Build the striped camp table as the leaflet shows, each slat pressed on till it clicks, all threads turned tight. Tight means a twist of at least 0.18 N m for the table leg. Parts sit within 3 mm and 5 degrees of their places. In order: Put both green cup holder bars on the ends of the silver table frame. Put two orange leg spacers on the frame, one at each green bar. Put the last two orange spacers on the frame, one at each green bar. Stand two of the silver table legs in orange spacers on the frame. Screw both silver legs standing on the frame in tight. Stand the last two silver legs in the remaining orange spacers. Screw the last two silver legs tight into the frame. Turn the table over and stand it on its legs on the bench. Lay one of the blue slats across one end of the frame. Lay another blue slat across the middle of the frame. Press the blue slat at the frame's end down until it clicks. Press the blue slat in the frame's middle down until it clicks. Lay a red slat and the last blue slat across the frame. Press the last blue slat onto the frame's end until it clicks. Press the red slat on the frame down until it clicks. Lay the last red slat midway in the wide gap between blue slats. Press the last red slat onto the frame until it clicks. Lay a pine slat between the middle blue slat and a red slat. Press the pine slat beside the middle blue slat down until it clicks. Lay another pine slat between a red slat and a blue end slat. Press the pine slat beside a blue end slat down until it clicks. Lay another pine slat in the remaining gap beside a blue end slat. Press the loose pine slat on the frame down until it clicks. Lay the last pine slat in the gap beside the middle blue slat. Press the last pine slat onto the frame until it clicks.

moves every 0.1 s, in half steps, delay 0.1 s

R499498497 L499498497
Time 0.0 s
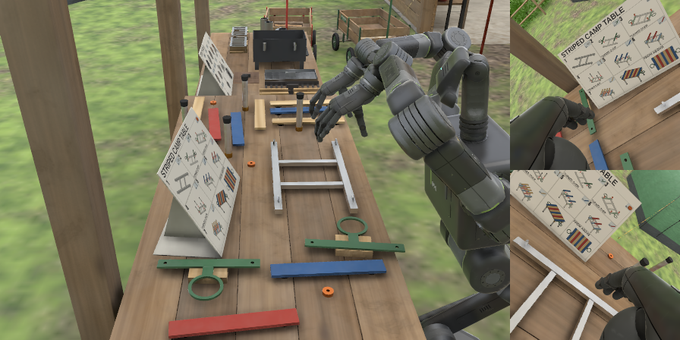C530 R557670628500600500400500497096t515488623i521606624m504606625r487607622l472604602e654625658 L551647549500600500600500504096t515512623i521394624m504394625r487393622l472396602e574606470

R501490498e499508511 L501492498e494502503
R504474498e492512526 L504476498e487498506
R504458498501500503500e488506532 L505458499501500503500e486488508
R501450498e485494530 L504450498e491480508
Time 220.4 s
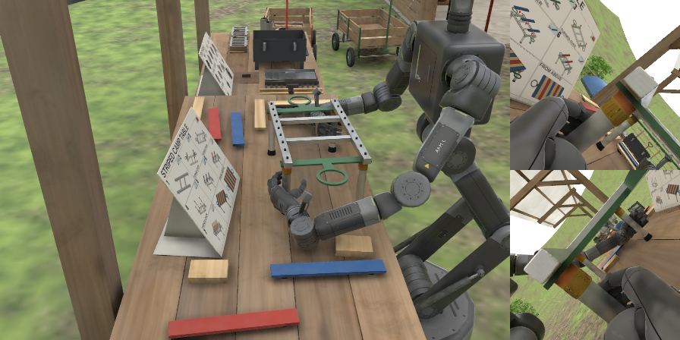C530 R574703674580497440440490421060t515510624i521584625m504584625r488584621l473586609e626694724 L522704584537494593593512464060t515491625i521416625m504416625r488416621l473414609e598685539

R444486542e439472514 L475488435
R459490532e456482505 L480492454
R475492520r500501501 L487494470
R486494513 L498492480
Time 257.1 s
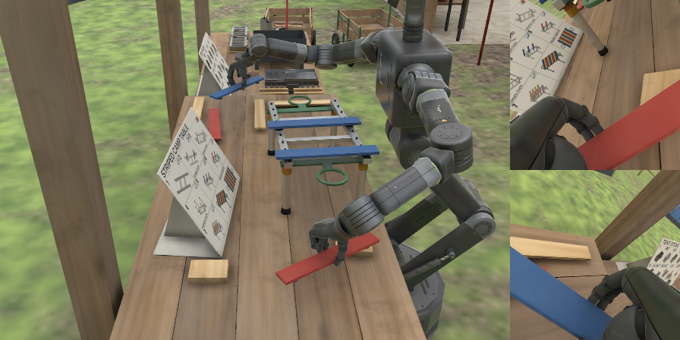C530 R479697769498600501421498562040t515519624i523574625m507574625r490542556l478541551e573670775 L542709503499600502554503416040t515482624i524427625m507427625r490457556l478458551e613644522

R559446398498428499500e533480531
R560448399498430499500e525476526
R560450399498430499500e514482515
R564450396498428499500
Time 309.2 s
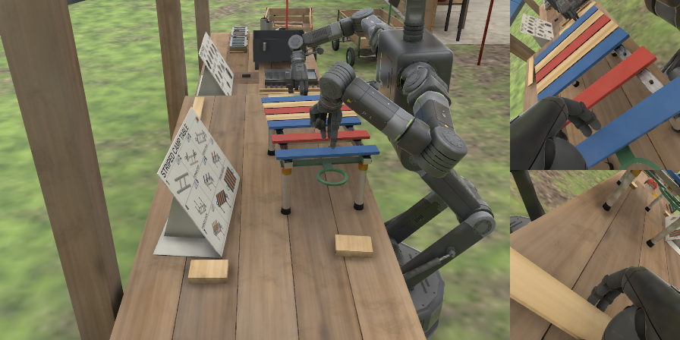C530 R546715783500600498506498400040t515519624i524573625m506574625r490543556l478542551e613640797 L549663570501599490511490401058t515490624i524417625m506416625r490460566l478461560e607648523

B497485556
B497483565
B497482568
B497481570
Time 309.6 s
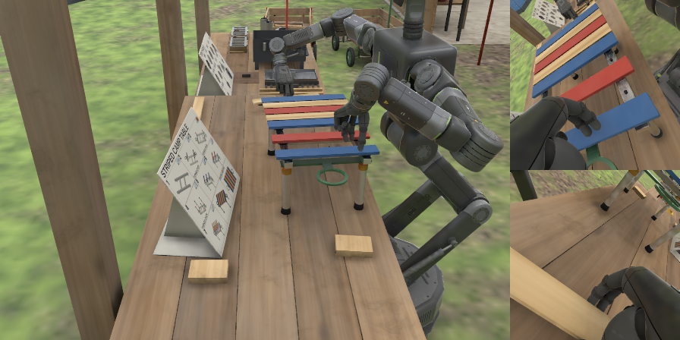C530 R527715774501600498523498403040t515519624i524573625m506574625r490543556l478542551e592640800 L567662566502599490528490405058t515490624i524417625m506416625r490460566l478461560e630648528

R498498499 B497483565
B497485559
B497487549
B498491534
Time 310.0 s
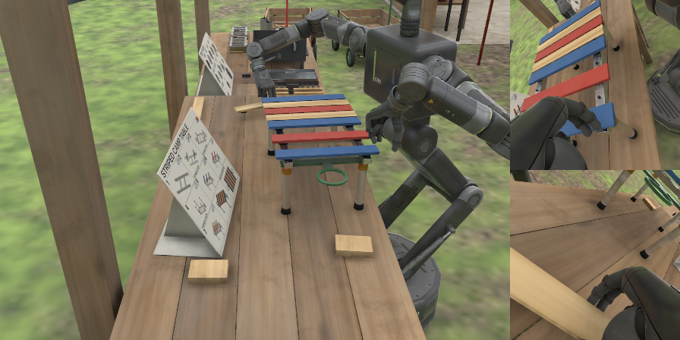C530 R508715761501600498541498409040t515519624i524573625m506574625r490543556l478542551e565640798 L587662564504599491546490412058t515490624i524417625m506416625r490460566l478461560e657648540

B499495519
hold
hold
hold
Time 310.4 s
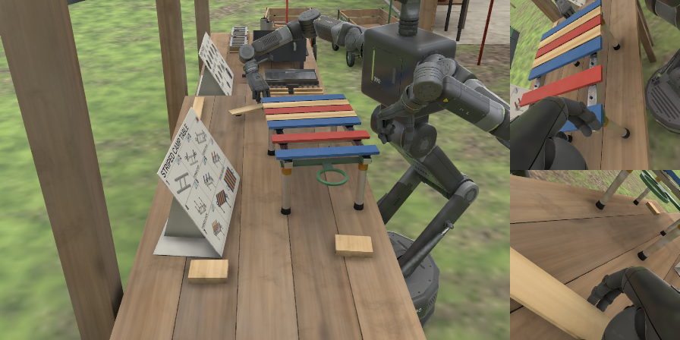C530 R503715757501600498546498411040t515519624i524573625m506574625r490543556l478542551e556640796 L592662564505599491551490414058t515490624i524417625m506416625r490460566l478461560e666648545

hold
hold
R499478497 L500496500
R500450493
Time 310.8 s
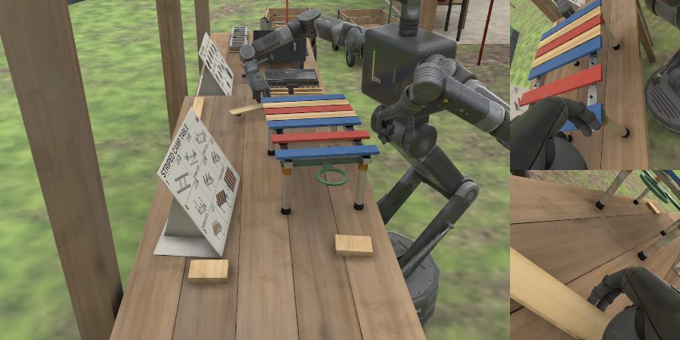C530 R503715757501600498546498411040t515519624i524573625m506574625r490543556l478542551e556640796 L592662564505599491550490414058t515490624i524417625m506416625r490460566l478461560e666648545

R498412483 L499492497
R500386472 L498490499
R502374457 L498488499502498501500
R503378442501498498500 L499488502
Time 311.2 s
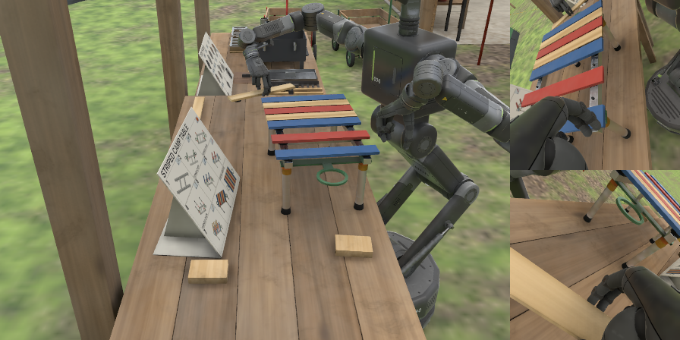C530 R503695752501600499546498411040t515519624i524573625m506574625r490543556l478542551e558634797 L592661564505599491551490414058t515490624i524417625m506416625r490460566l478461560e665649545

R505386422503498499500 L498488503501498503500
R506396409503498499500 L495490504499498502500
R510408398 L495490501499496502500
R515422389501500498500t500518497i500492499e418570430 L494492503501496503500
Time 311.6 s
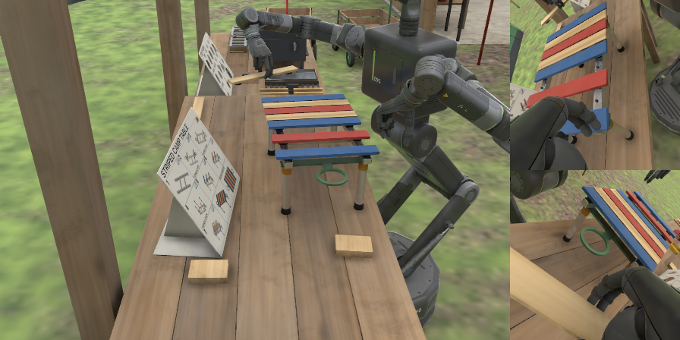C530 R505671735501600500547499412040t515519624i524573625m506574625r490543556l478542551e553644794 L592658565503600491552491415058t515490624i524417625m506416625r490460566l478461560e664649544

R521432378504500498500e420528426 L495492504
R526440374e429496431 L498492503502498501500
R531450373500504500500e433490427 L498490503501498503500
R535458370500508500500e437496418 L497490505501498503500
